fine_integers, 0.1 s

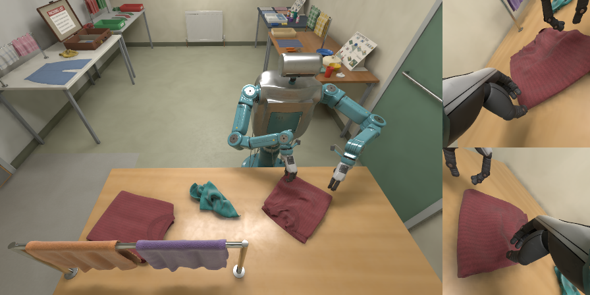R 537 -55 901, 0 0 -100, 99 17 0, 16, tips 15 31 124, 21 63 125, 4 63 125. L 582 167 891, -1 -1 -100, -85 52 1, 27, tips 15 -26 124, 21 -68 125, 4 -68 125. Base. Camera 1179 -414 1793, -70 0 -72, 1 100 -1
53727,-5474,90058,-20210,-24052,-9,1642,1482,3129,12445,2114,6268,12519,394,6274,12544,58227,16736,89138,15332,-27253,-19,2708,1540,-2611,12395,2101,-6839,12500,445,-6799,12501,0,0,0

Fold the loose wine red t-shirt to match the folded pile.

53726,-4774,89258,-20178,-24093,9,1309,1482,3429,12445,2116,6219,12517,392,6204,12543,60943,15442,88738,14406,-27839,39,2039,1535,-2918,12396,2102,-6463,12500,444,-6441,12501,17,-2,0
